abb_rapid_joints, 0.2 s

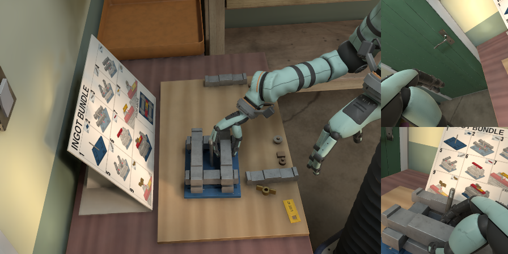R joints -3 21 8 102 41 -56 55, 461 -352 75, 36 44 -82, 82 -57 6, 25, tips 12 20 104, 18 58 105, 4 58 105. L joints 120 35 -94 99 105 -85 118, 469 -36 403, 0 0 -100, -100 0 0, 81, tips 13 10 103, 18 -89 104, 3 -90 105. Torso joints 351. Base. Camera 885 228 962, -33 -59 -74, -84 54 -5
T_ROB_R: MoveAbsJ [-2.5,20.9,7.7,101.5,40.9,-55.6,55.4], vmax, fine, tool0;
T_ROB_R: g_MoveTo 25.1;
T_ROB_R: Set_thumb [12.4,20.4,104.3];
T_ROB_R: Set_index [18.0,57.9,105.1];
T_ROB_R: Set_middle [3.5,58.2,105.4];
T_ROB_L: MoveAbsJ [119.7,34.8,-93.9,99.3,105.4,-84.9,117.7], vmax, fine, tool0;
T_ROB_L: g_MoveTo 80.6;
T_ROB_L: Set_thumb [12.7,10.3,103.3];
T_ROB_L: Set_index [17.8,-89.0,104.3];
T_ROB_L: Set_middle [3.4,-89.5,105.3];
Set_torso [351.5];
Set_base [0.0,0.0,0.0];

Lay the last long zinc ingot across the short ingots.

T_ROB_R: MoveAbsJ [-2.7,20.9,7.7,101.6,40.9,-55.7,55.5], vmax, fine, tool0;
T_ROB_R: g_MoveTo 25.5;
T_ROB_R: Set_thumb [12.4,19.6,104.2];
T_ROB_R: Set_index [18.0,58.9,105.1];
T_ROB_R: Set_middle [3.5,59.2,105.4];
Set_base [-0.1,0.0,0.0];
